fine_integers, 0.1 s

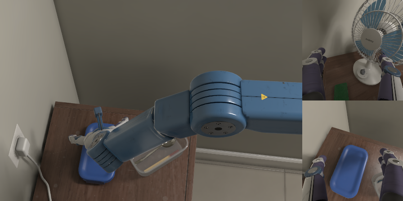R 679 -309 92, 23 -55 -80, -92 -39 0, 126, tips 0 -75 146, 12 74 147, -12 74 147. L 518 233 255, 89 -39 -24, -40 -92 -1, 126, tips 0 75 145, 12 -74 147, -12 -74 147. Camera 491 224 1304, 5 -47 -88, -99 -11 1
67860,-30933,9165,22406,-14895,7447,12610,0,-7500,14553,1151,7373,14670,-1152,7373,14670,51774,23328,25481,22428,-4772,17681,12610,0,7513,14545,1152,-7409,14653,-1152,-7409,14653

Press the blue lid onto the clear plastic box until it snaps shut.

67924,-30820,7148,22399,-14881,7477,12610,0,-7487,14560,1152,7360,14675,-1151,7360,14675,51775,23306,25468,22433,-4776,17674,12610,0,7513,14545,1151,-7409,14653,-1152,-7409,14653
